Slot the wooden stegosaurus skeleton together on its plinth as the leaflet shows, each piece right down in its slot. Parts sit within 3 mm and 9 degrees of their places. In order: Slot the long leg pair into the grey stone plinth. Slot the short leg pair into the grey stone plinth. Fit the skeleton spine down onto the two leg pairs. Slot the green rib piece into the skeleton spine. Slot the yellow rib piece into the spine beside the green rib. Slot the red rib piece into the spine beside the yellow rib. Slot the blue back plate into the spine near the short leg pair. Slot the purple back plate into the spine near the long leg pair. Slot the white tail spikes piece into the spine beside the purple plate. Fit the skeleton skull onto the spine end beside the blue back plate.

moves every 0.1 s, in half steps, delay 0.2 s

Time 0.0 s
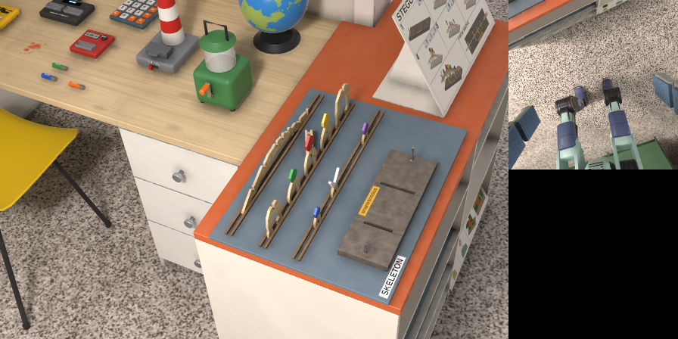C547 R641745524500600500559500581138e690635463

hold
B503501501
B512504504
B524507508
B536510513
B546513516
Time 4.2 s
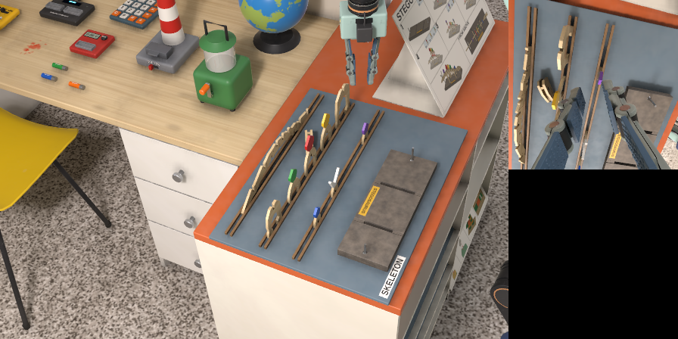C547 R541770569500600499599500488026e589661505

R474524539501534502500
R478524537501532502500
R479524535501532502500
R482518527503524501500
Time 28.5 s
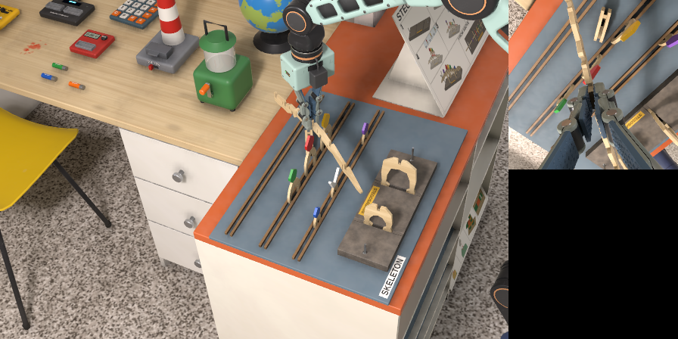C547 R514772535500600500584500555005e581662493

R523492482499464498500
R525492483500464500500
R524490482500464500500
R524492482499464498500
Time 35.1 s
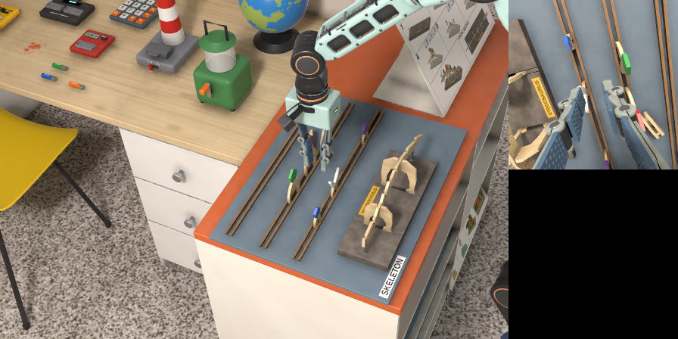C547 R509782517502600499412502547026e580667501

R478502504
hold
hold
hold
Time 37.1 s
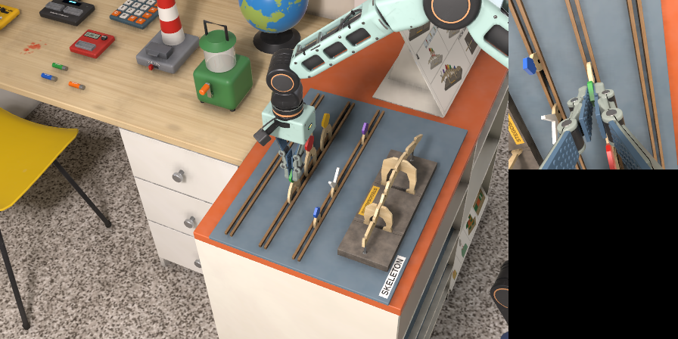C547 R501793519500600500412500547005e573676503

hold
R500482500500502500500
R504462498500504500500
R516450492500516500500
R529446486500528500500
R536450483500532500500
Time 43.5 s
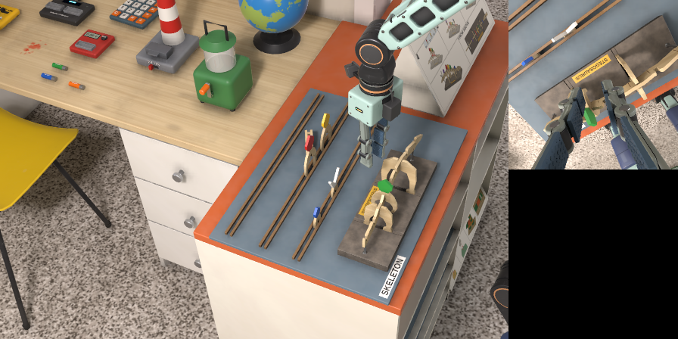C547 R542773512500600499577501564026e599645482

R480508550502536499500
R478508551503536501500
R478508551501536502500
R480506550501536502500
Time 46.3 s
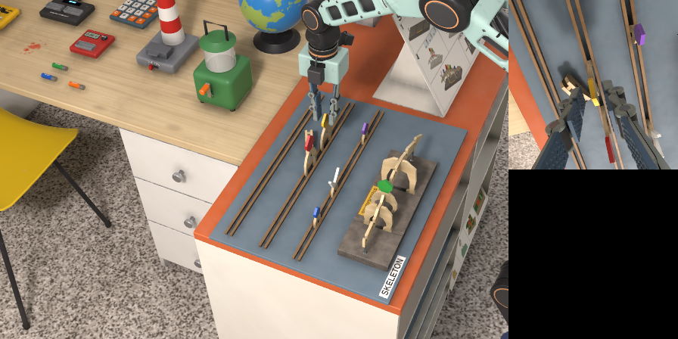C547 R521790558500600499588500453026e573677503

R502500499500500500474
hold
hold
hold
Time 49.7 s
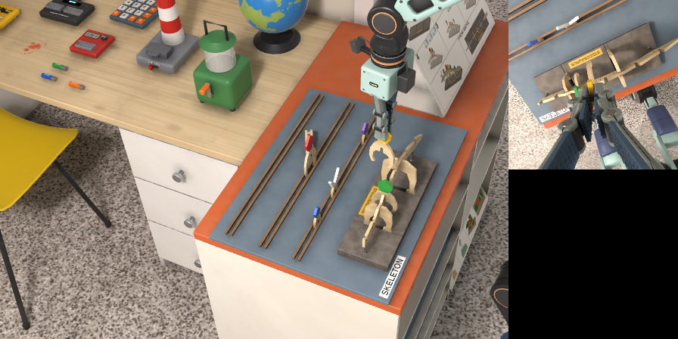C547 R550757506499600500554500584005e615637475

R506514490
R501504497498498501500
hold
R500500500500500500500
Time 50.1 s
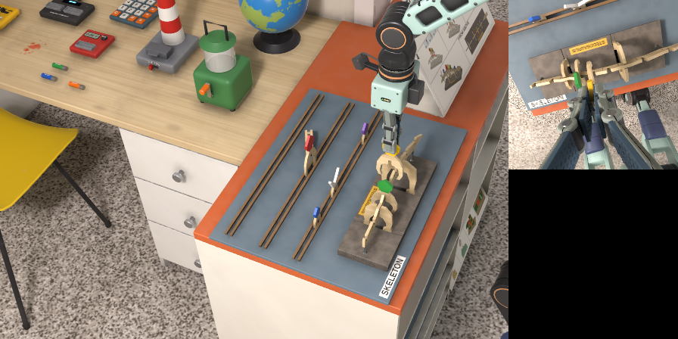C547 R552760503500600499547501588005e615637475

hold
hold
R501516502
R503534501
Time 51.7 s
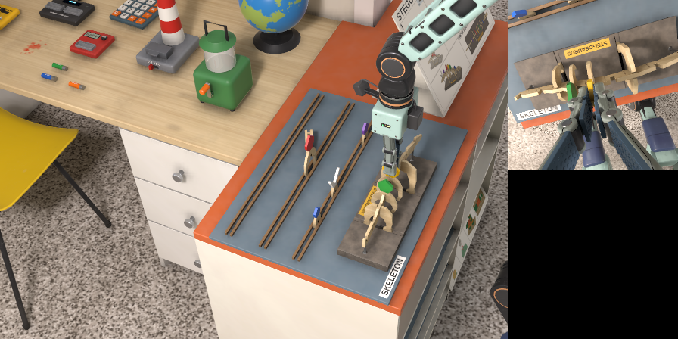C547 R552778503500600499547501588005e604642480

hold
R500502500502498499510
hold
R500500500500500500500
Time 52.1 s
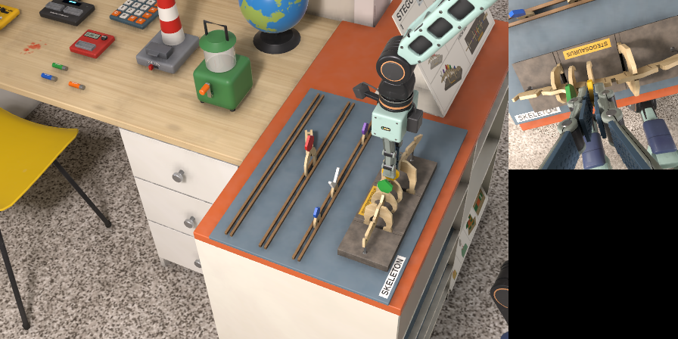C547 R552778503500600500547500588007e604642480

hold
hold
hold
R500482500
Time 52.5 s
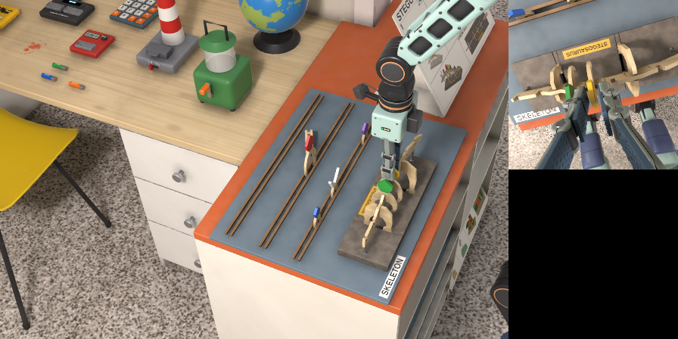C547 R552779503500600500547500588016e604642480

R498464501500502500500
R491454509500510500500
R481456516500520500500
R474476524500530500500
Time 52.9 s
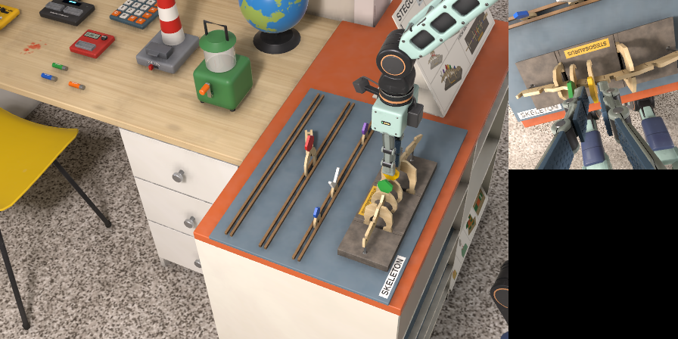C547 R551772504500600500550500587016e607640478

R467498529500534500510
R466510530500536500500
R467510529500536500500
R467506529500536500500
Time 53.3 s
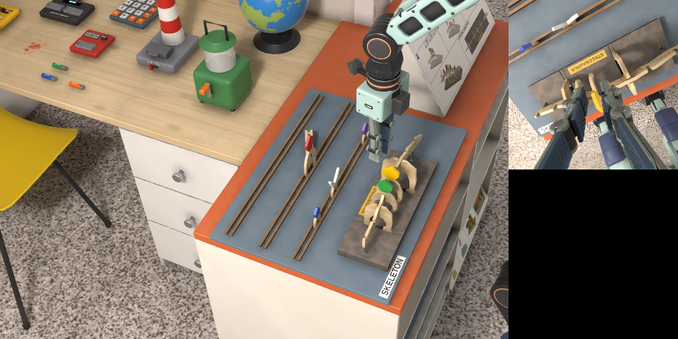C547 R545770509500600500570500572026e603642479

R466508530500538500500
R467508529501538502500
R467508529503536501500
R467508529501536502500
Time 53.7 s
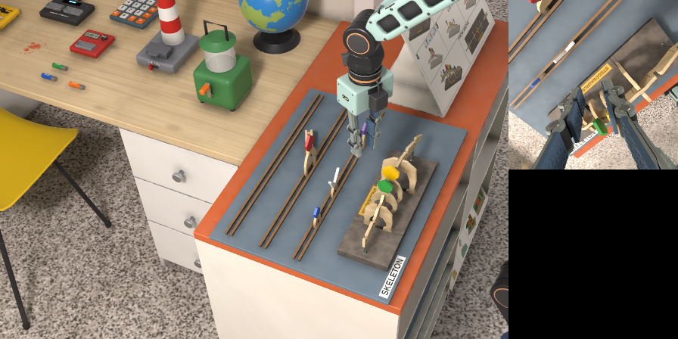C547 R537771516501600499587500549026e596646482

R467508529500536500500
R467506529500536500500
R466508530501536502500
R467508529501536502500
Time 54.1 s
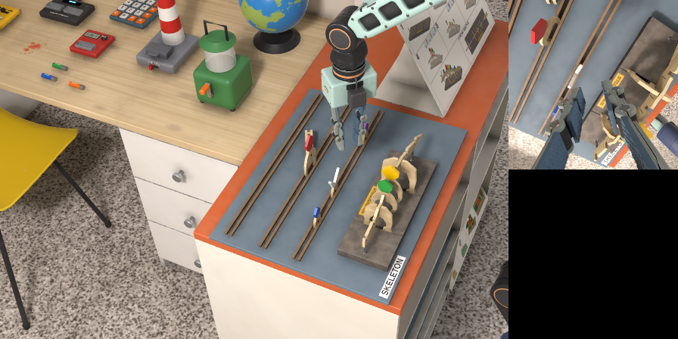C547 R530773522501600499597499523026e589651484

R467508529500536500500
R467508529500536500500
R466508530501536502500
R467508529503536501500
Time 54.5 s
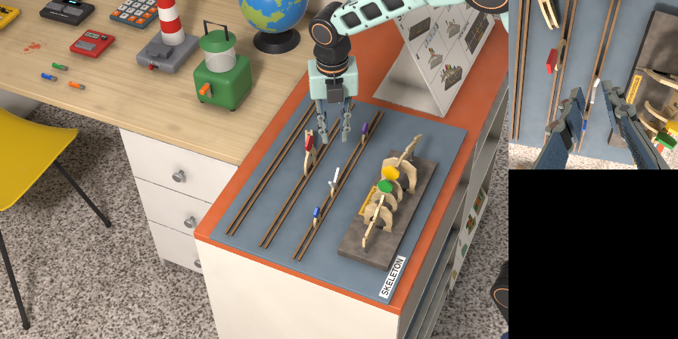C547 R523775529501600499600499495026e582658486

R467508529503536501500
R467508529500536500500
R468506526500534500500
R477506522501526502500
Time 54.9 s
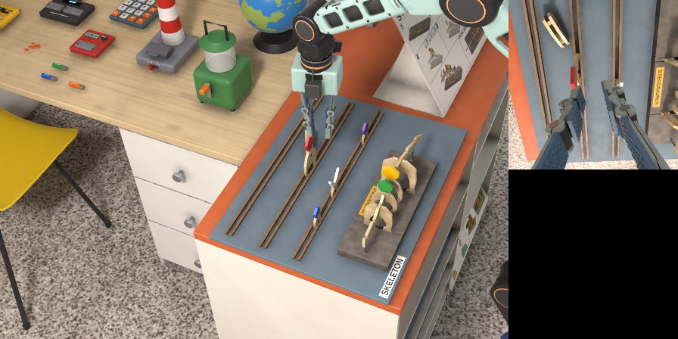C547 R515776535501600499594499467026e575665488

R484504512501516502500
R493502508501508502500
hold
hold
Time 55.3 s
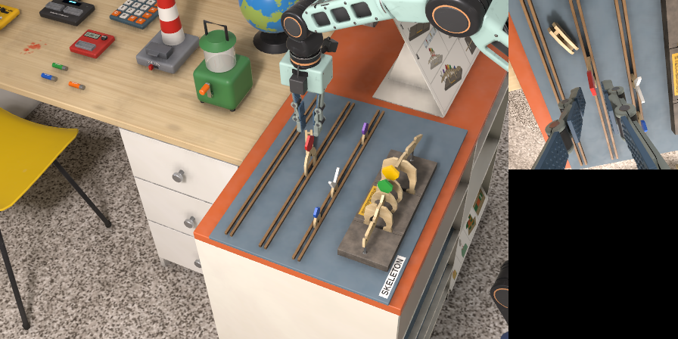C547 R511777538500600499589500454026e572669489

hold
R500510500500500500500
R500520500500502500500
R500532500
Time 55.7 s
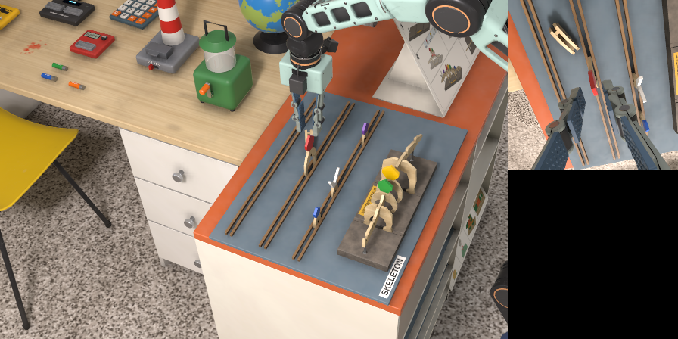C547 R511778538500600499589500454026e572669489

R500538500
R500536500
R500526500
R499512498
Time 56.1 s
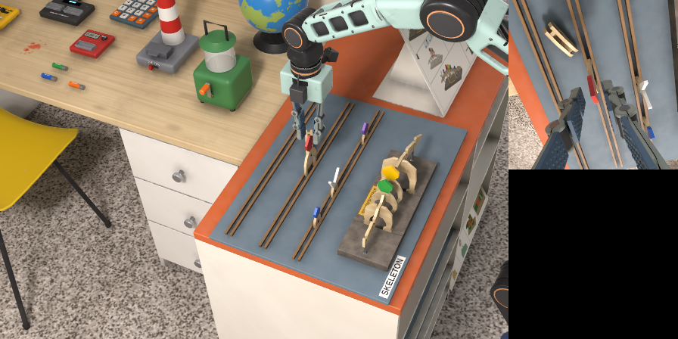C547 R511786538500600499588500453026e570672490

hold
R500500500
R500500500500500500474
hold
R500500500
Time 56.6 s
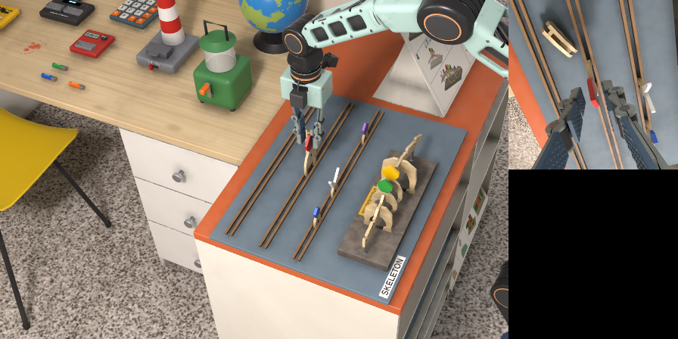C547 R511787538500600499588500453026e570673491

hold
hold
hold
hold
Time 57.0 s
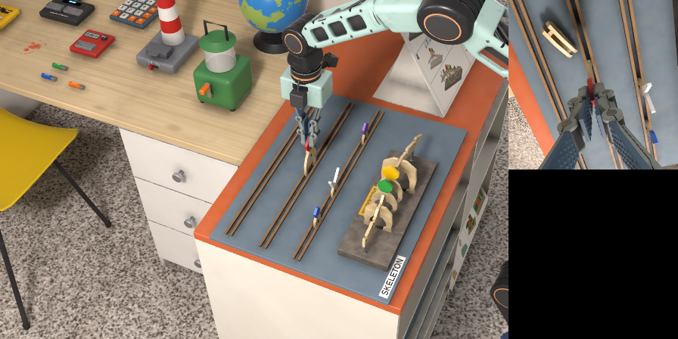C547 R511787538500600499588500453005e570673491

hold
R502482499
R504464498500496500500
R515450490500484500500
R527446482500474500500
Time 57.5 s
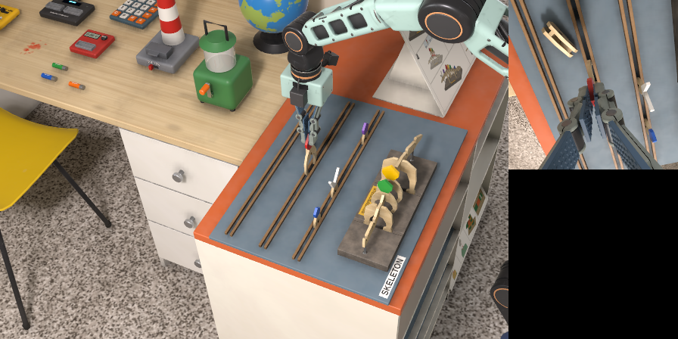C547 R512783538500600500589500454005e571671490

R532448478500468500500
R533454477499464498500
R535460476499464498500
R535462476499464498500
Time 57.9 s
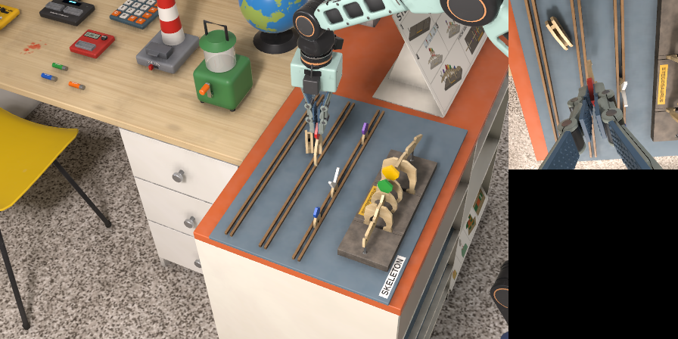C547 R518772534499600500597501476005e579660487

R535466476499464498500
R535474476499464498500
R535480476499464498500
R535480476499464498500
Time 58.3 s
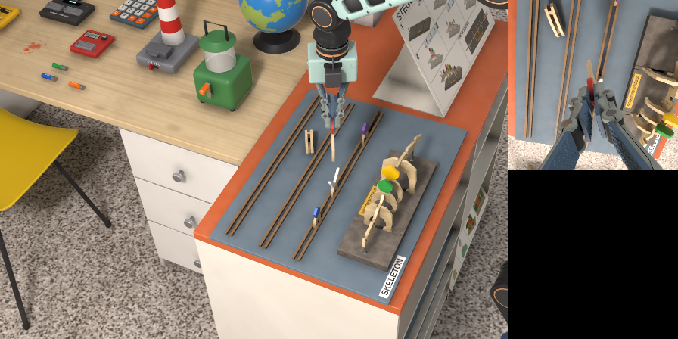C547 R526765529499600500600501504005e588652484

R534482479499466498500
R533482477497464499500
R533482477497464499500
R535480476500464500500
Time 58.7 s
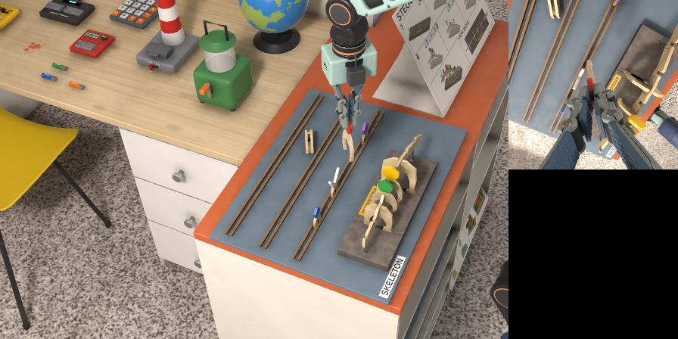C547 R534761524500600499595500531005e596646482

R535482476500466500500
R535482476499466498500
R533482477499464498500
R534482479499464498500
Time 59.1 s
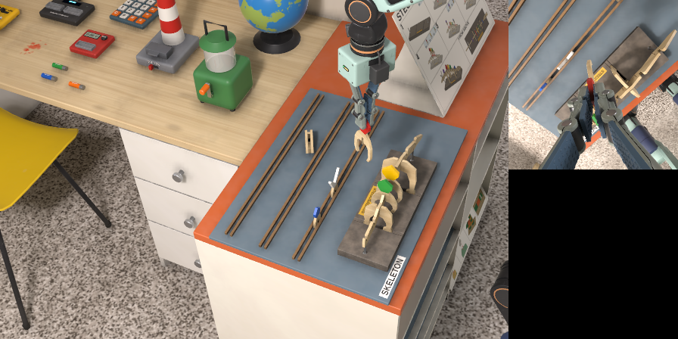C547 R542757518500600499583501556005e605641479

R535486476499464498500
R535490476499464498500
R533496477500464500500
R532502478500468500500
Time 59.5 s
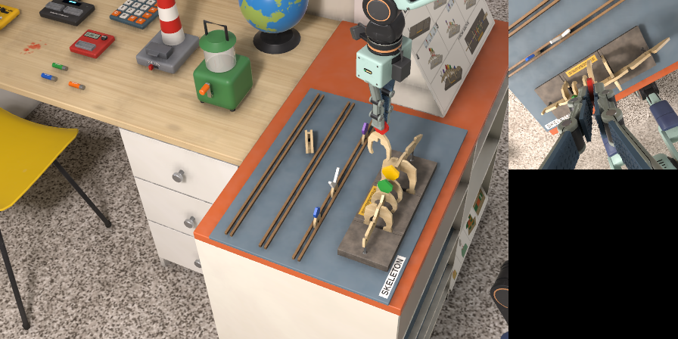C547 R550754513501600499564500577005e613637477

R525512483499476498500
R517518489499484498500
R507512497
R504504498
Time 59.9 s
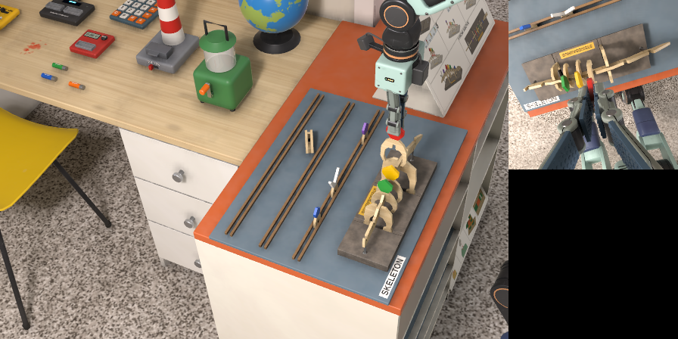C547 R555756510501600499548500588005e617636475

hold
hold
R500516500500498500500
R500534500
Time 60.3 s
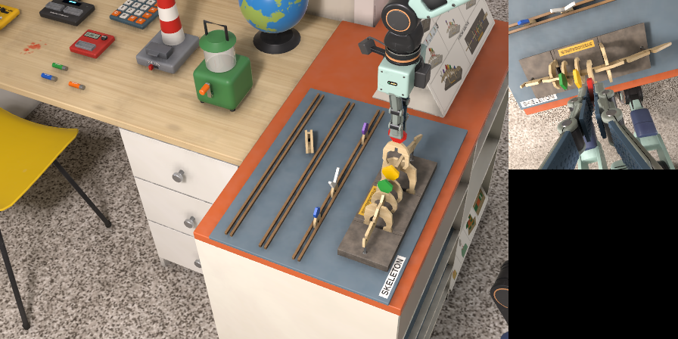C547 R556757510501600499548500588005e617636475

R500550500501500502500
R500552500
R501540497
R499524498
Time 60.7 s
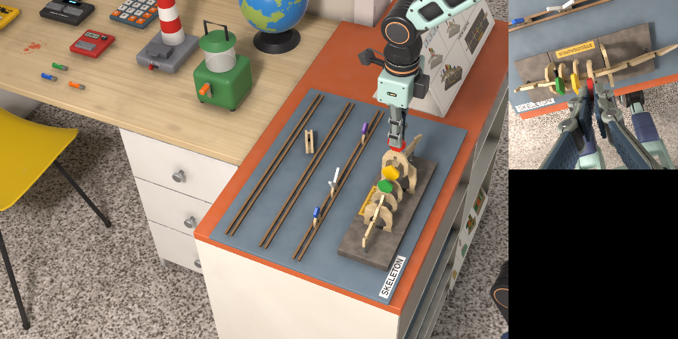C547 R556766510501600500547500588005e612638478

R500518500
R500516500
R500518500
R500522500
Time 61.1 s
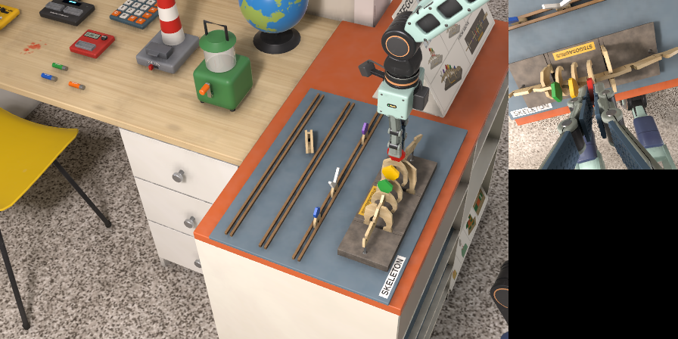C547 R556771509500600500547500588005e609639479

R500524500
R500522500
hold
R500502500
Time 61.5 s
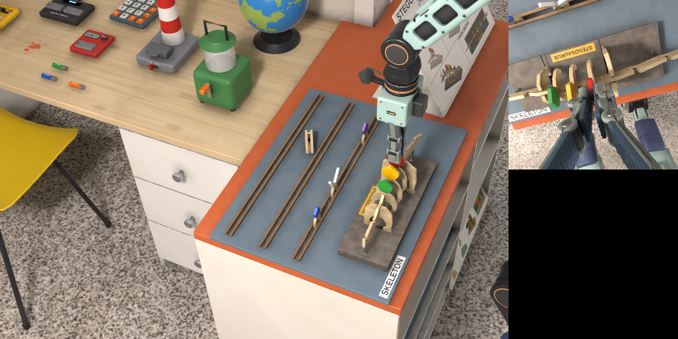C547 R556776509500600500547500588005e606641480

hold
hold
R500502500500498500510
hold
hold
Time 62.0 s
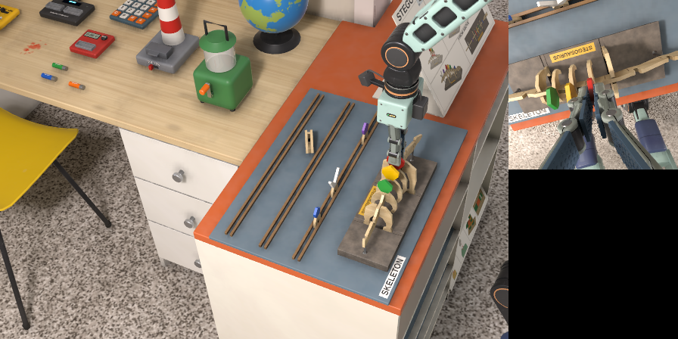C547 R556776509500600500547500588008e606641480

hold
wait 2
R500482500
R498462501
R490454498500490500500
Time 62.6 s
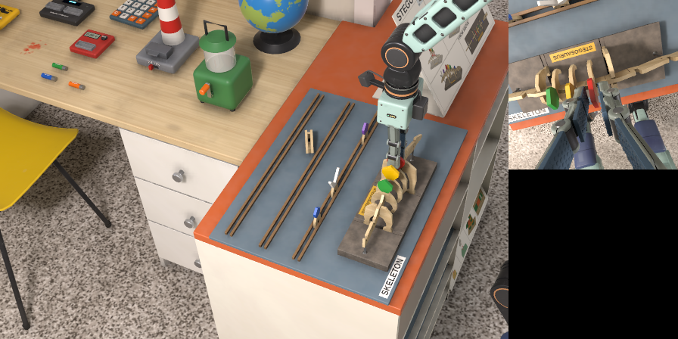C547 R556775509500600500547500588016e607640480

R479456494500480500500
R470476492500470500500
R465498492500466500510
R464514491500464500500
